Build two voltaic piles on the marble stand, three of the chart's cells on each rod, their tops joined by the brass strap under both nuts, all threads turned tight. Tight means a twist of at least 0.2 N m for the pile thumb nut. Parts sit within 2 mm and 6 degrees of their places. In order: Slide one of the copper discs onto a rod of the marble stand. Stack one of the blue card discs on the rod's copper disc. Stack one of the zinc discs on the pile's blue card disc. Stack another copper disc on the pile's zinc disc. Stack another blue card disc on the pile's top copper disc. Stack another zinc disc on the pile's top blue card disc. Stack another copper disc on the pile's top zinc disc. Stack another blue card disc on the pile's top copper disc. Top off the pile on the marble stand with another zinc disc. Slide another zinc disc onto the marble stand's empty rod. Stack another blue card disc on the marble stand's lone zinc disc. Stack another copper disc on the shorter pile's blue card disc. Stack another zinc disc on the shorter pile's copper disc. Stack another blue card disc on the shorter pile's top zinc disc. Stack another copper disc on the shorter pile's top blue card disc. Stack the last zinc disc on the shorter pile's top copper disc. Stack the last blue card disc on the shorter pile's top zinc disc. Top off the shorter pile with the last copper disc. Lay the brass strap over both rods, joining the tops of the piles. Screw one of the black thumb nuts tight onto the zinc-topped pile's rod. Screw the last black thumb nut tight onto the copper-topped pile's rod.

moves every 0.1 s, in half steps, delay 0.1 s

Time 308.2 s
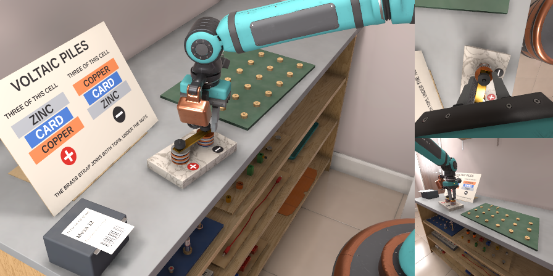C536 R500678500499600500598501481036

R502498500500358500500
R502496500500368500500
R503496499500384500500
R503496499501410498500
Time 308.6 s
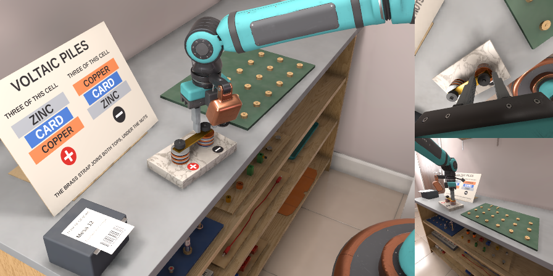C536 R500678500499600500583501556036

R503498500501438498500
R503498500500464500500
hold
R503498500500494500500
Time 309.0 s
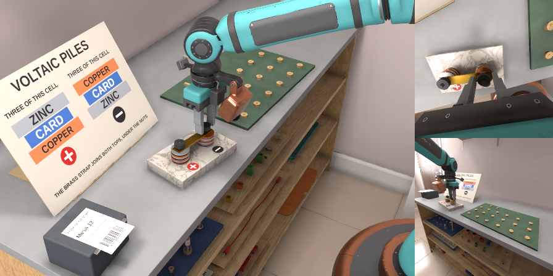C536 R500678500500600500558500582036

hold
hold
hold
R502496499501546502464
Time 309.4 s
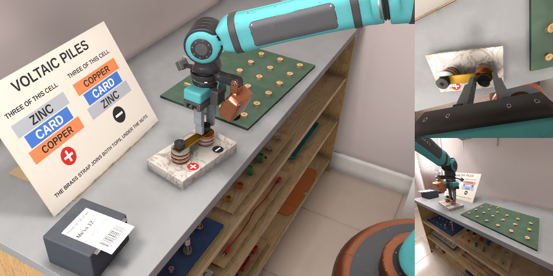C536 R500678500500600500557500582036

R502496499501592502500
R502496499500626500500
R503496500499638501500
R503496499499642502500
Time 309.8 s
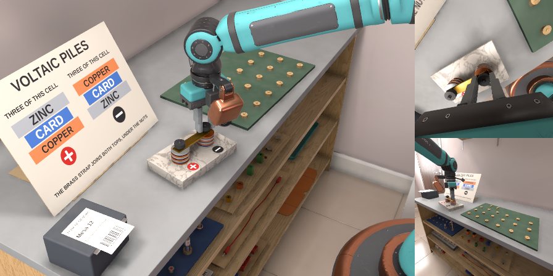C536 R500678500500600500593500536026

R503496499499644502500
R502496500500644502500
R502496500500642502500
R502496500499642502500
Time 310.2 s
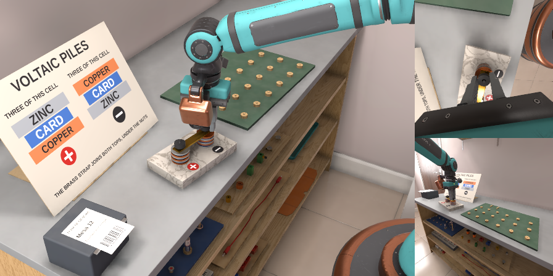C536 R500678500500600500590500457026

R502496499499642503500
R502496499498642501500
R500496500499642502500
R500496500499644502500
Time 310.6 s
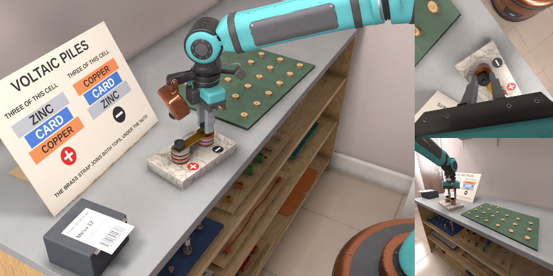C536 R500678500500600500540500408026

R500496500499644502500
R500496500500644502500
R500496500500642502500
R500496500501642502500
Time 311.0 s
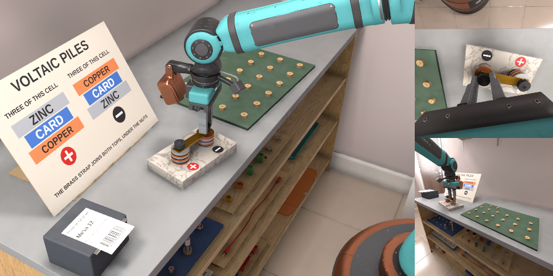C536 R500678500500600500460500408026

R500496500500642500500
R501496502500642500500
R502496501499642502500
R502496501499644502500
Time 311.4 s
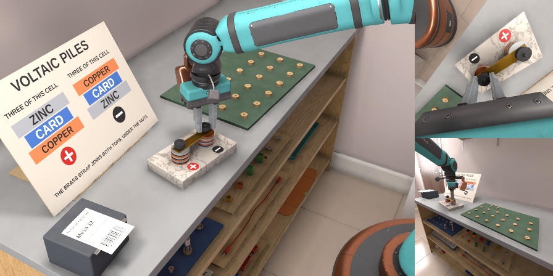C536 R500678500500600500403500476026

R502496500500644502500
R502496500500644502500
R502496502500642500500
R503496501500642500500
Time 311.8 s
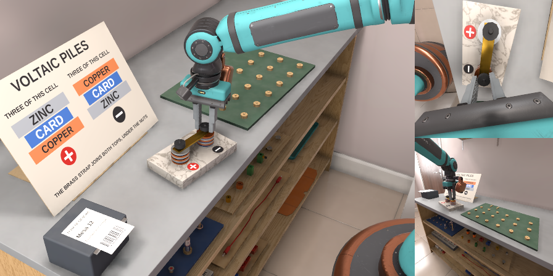C536 R500678500500600500416500555026

R503496501500628500500
R501496501500612500500
R502496501500584500500
R502496501500556500500
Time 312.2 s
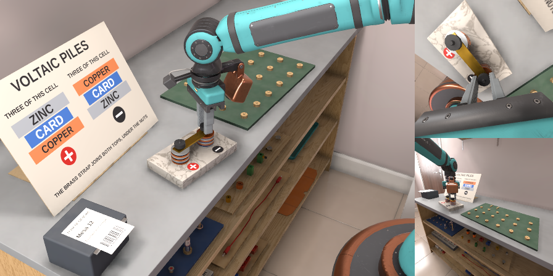C536 R500678500500600500463500593026

R502496501500496500500
R502496500500434500510
R502496500502386500500
R502498501502364501500
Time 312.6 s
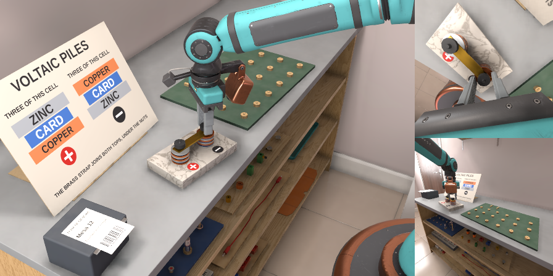C536 R500678500500600500450500586036

R503498499502358501500
R503498500500358500500
R504496499500358500500
R504498500500358500500
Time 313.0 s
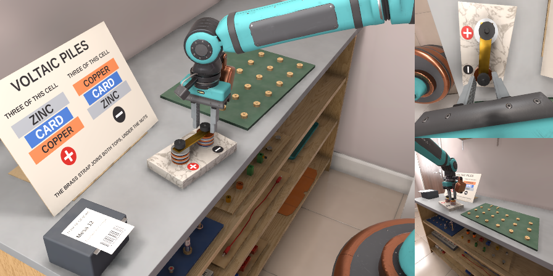C536 R500678500500600500403500523036

R504498499500358500500
R502498500500358500500
R502496500500358500500
R502496501499358502500
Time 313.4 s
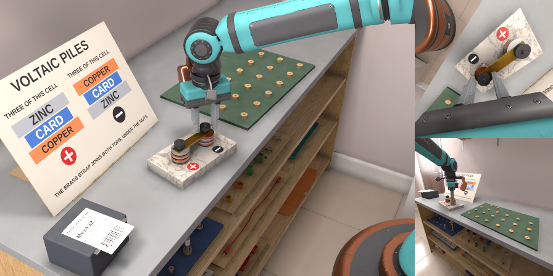C536 R500679500500600500411500454036

R503496499501356503500
R503498500501356501500
R502498499500356500500
R502498499500358500500
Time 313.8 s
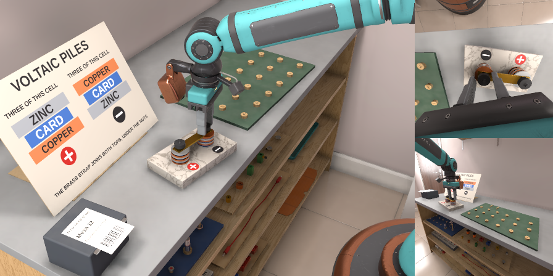C536 R500678500500600501484500401036

R502496500500358500500
R504496500500358500500
R502496500500358500500
R502498501500358500500
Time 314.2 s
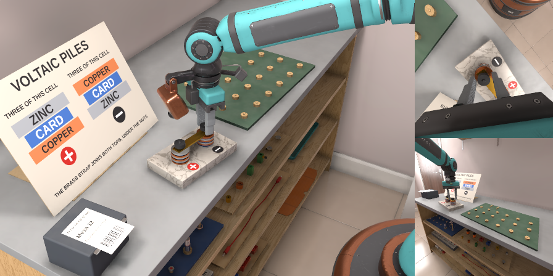C536 R500678500500600500561501421036

R502498501500358500500
R503498500500358500500
R503496501500358500500
R502496499500356500500
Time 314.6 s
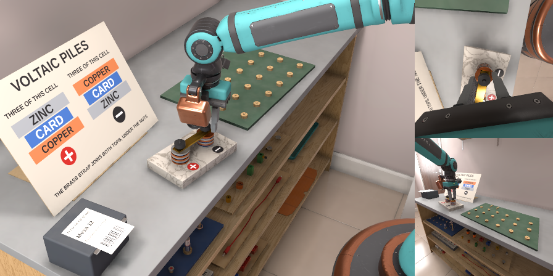C536 R500678500499600500599501490036

R502496500500356500500
R502498498500368500500
R503498499500384500500
R503498499501412498500
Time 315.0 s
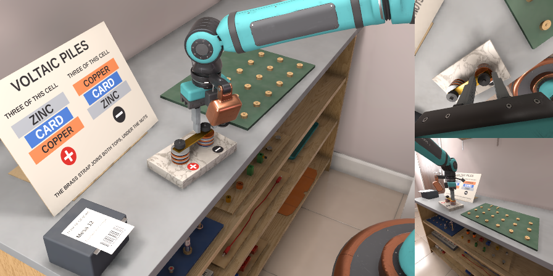C536 R500678500499600500579501562036

R503498500501438498500
R503498500500462500500
hold
R503496500
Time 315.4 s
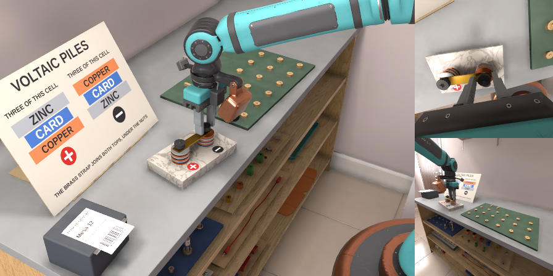C536 R500679500500600500558500581036

hold
hold
hold
R503498501500546500464
R503498500500592500500
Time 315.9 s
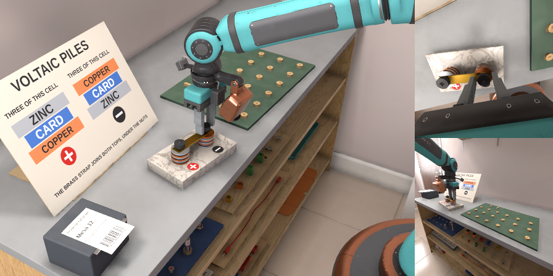C536 R500678500500600500557501582036

R503498500500626500500
R503498500500638500500
R503498499500642500500
R502498501500644500500
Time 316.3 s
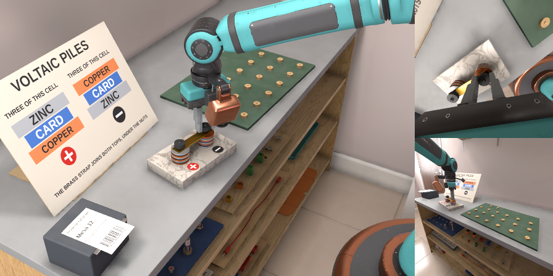C536 R500678500500600500593500536025

R502498500500644500500
R502498500500642500500
R502498500500642500500
R502498499500642500500
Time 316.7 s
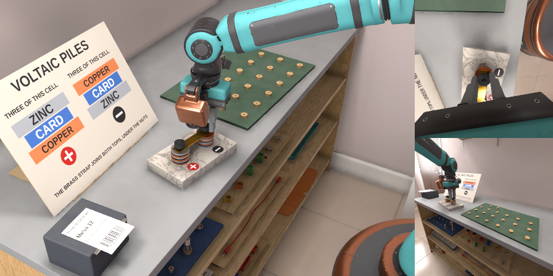C536 R500678500500600500585500448025

R502498499500644500500
R502498501500644500500
R502498501500642500500
R502498501499642502500
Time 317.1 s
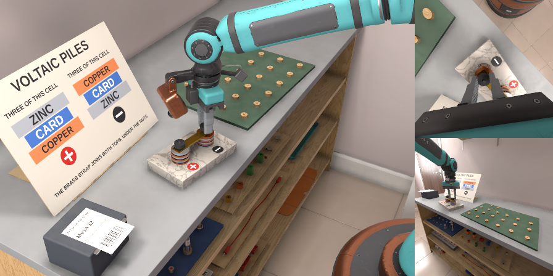C536 R500678500500600500520500402025

R502498500500642502500
R502498500500644502500
R502498499500644500500
R502498499500642500500
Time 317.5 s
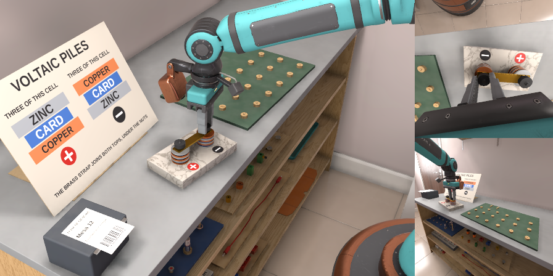C536 R500679500499600500442500418025

R501498502500642500500
R502498501500642500500
R502498501500644500500
R502498500500642500500
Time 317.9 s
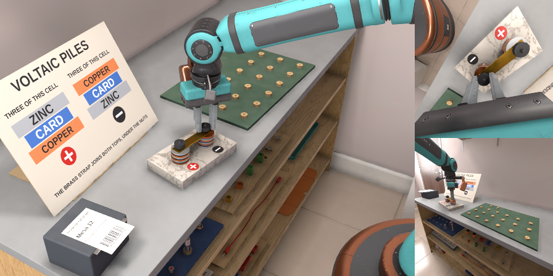C536 R500679500500600500403500476024

R502498500500642500500
R502498500498642500500
R502498499498642501500
R502498499498630501500
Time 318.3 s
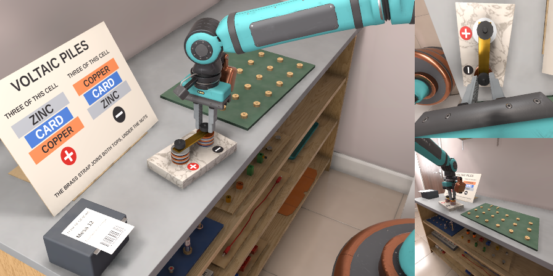C536 R500679500500600500422500563024

R501498499500612500500
R500498500500584500500
R500498500500556500500
R502498501500496500500
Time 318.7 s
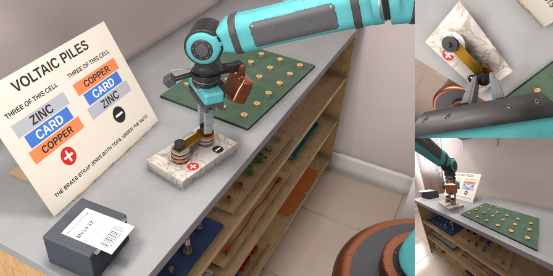C536 R500679500500600500468500595024

R502498500500434502512
R502498500500386502500
R502498501500366500500
R503496499500358500500
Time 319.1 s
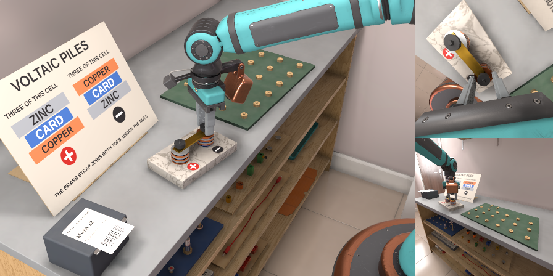C536 R500679500500600500441500581036

R501496499501358501500
R502496499501358502500
R502496499501358502500
R504498499500358500500
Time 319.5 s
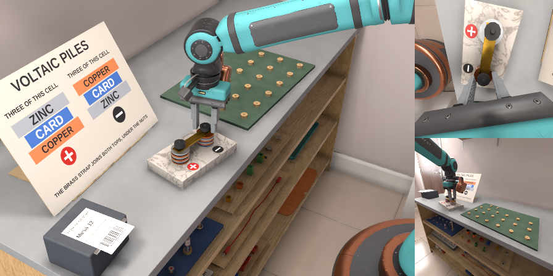C536 R500679500500600500403500523036

R504498500500356500500
R504498501502356500500
R502496501502356501500
R503496499500358500500
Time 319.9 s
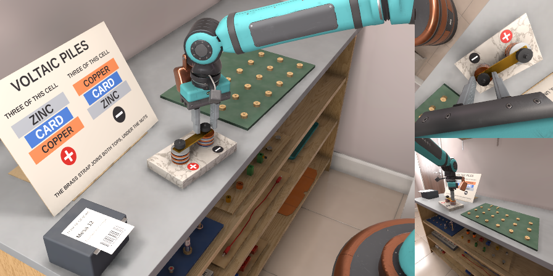C536 R500679500500600500423500436036

R503496500500358500500
R503498501500358500500
R503498501500358500500
R502498500500358500500
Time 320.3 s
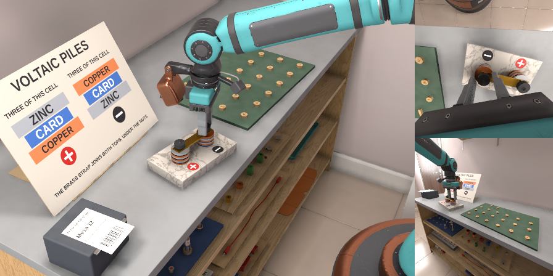C536 R500679500500600500484500401036

R502498500500358500500
R502496500500358500500
R502496501500358500500
R503496500500356500500
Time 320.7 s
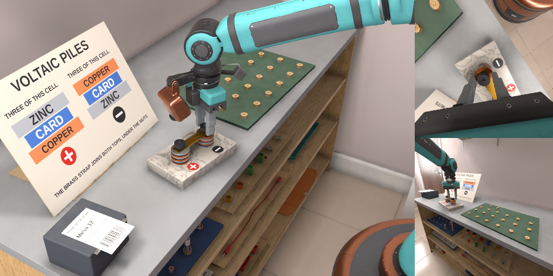C536 R500679500500600501568501427036

R503498500500356500500
R502498499500356500500
R502498499500358500500
R502496500500358500500
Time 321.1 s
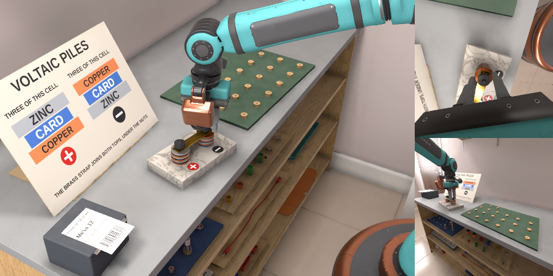C536 R500679500499600500600501501036

R502496500500368498500
R502496501501384498500
R503498499501412498500
R503498500500438500500
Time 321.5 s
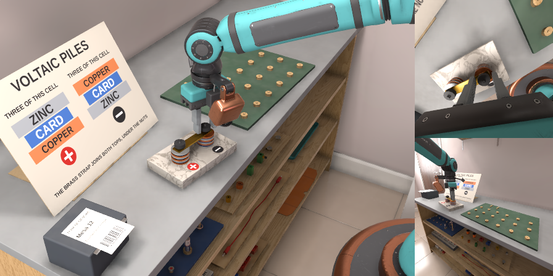C536 R500679500500600500578500562036

R503498500500462500500
hold
hold
hold
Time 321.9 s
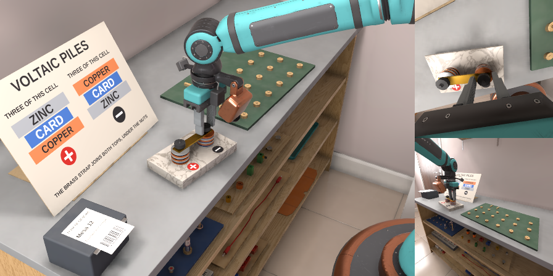C536 R500679500500600500558500582036

hold
R502496499500546500464
R502496499500592500500
R502498499500628500500
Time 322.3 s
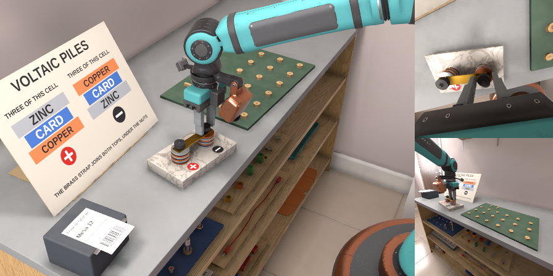C536 R500679500500600500566500575036

R503498500499638501500
R503498499499640502500
R503498499499642502500
R502498500500644502500
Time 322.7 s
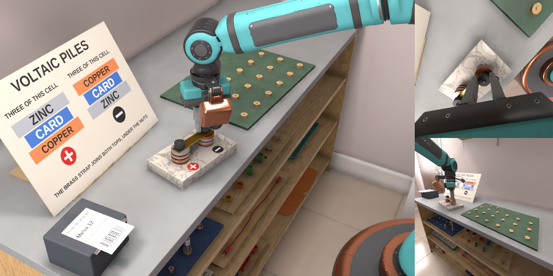C536 R500679500500600500599500517025

R502498500500644502500
R502498500500642502500
R502498499501642502500
R502498499501642502500
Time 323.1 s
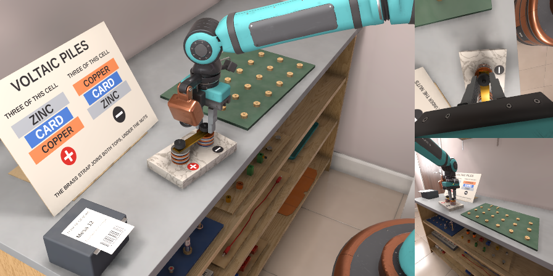C536 R500679500500600500579500439025

R500498500502642501500
R500498500501642503500
R500498500501644503500
R500498500502644502500
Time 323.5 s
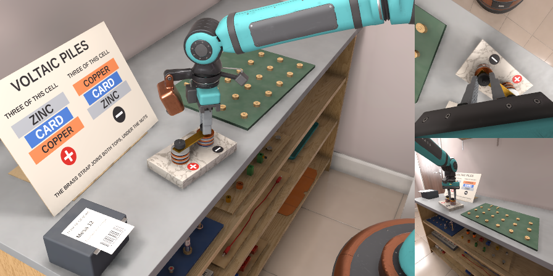C536 R500679500500600500500500400025

R500498500500644502500
R500498500501642502500
R501498502500642500500
R501498502500642500500
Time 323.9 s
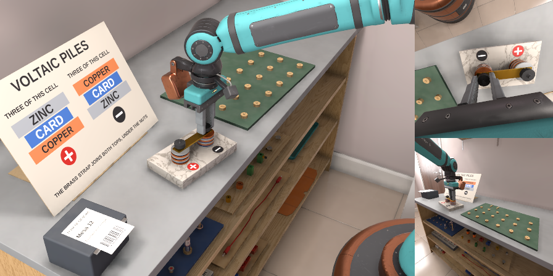C536 R500679500500600500434500425025

R502498501500642500500
R502498501500642500500
R502498500500644500500
R502498500500644500500
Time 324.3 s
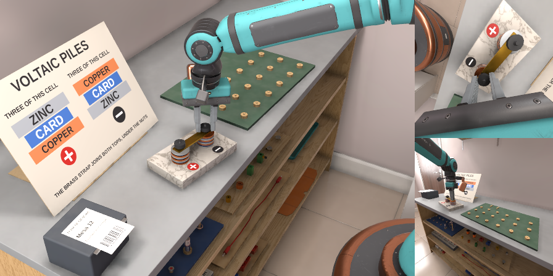C536 R500679500500600500400500506025

R502498502500644500500
R503498501500642500500
R503498501500628500500
R503498500500610500500
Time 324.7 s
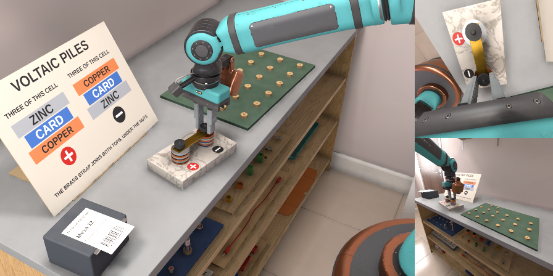C536 R500679500499600500429500571025

R502498501500584500500
R502498501500556500500
R502498501500496500500
R502498500500434500511
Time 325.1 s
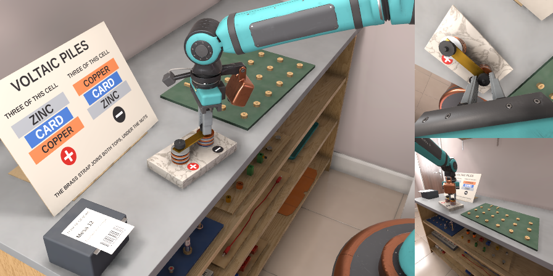C536 R500679500500600500477500597025

R502498500500388500500
R502496501500366500500
R503496499500360500500
R503496500501358501500
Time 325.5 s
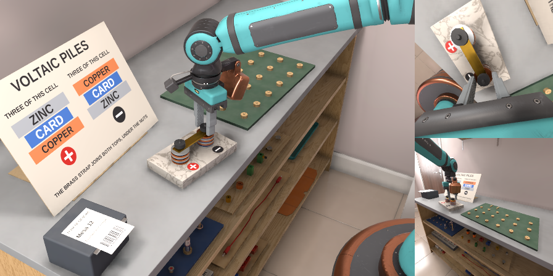C536 R500679500500600500426500568036

R504498499501356502500
R504498500501356502500
R504496499500356500500
R502496500500358500500
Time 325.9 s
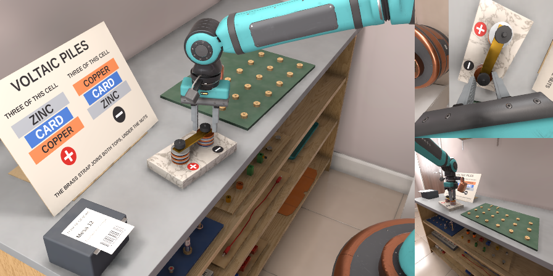C536 R500679500500600500400500492036

R502496500502358500500
R502498501502358501500
R503498499502358501500
R503498500500358500500
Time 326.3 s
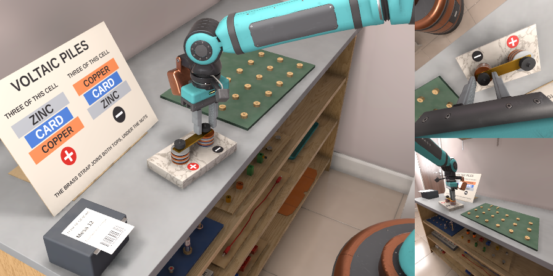C536 R500679500500600500430500429036

R503496501500358500500
R502496499500358500500
R502496500500356500500
R502498500500356500500
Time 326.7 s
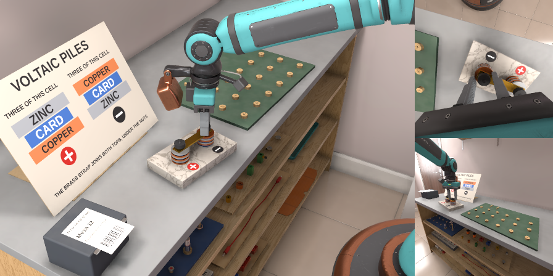C536 R500679500500600501514501401036

R502498500500358500500
R502498501500358500500
R503496500500358500500
R503496500500358500500
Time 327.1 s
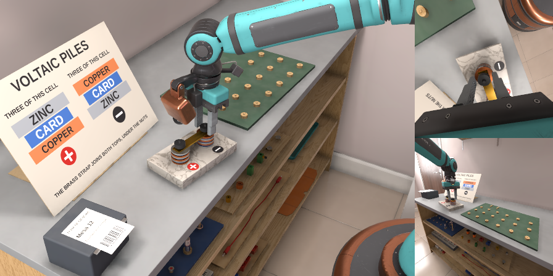C536 R500679500499600501576501434036

R503496501500358500500
R502498499500358500500
R502498500500356498500
R502498498500368498500
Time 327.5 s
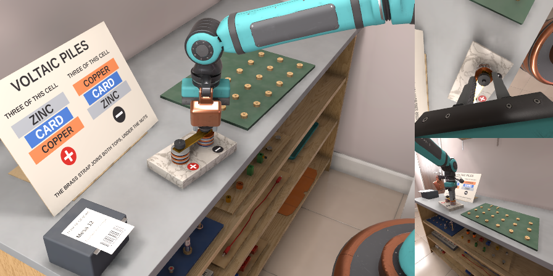C536 R500679500499600500598501520036

R503498499500384500500
R503498499500410500500
R503496500502436501500
R503496500500462500500
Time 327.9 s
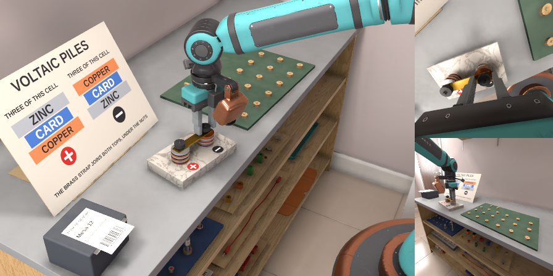C536 R500679500500600500566501575036

hold
R503498500500494500500
hold
hold
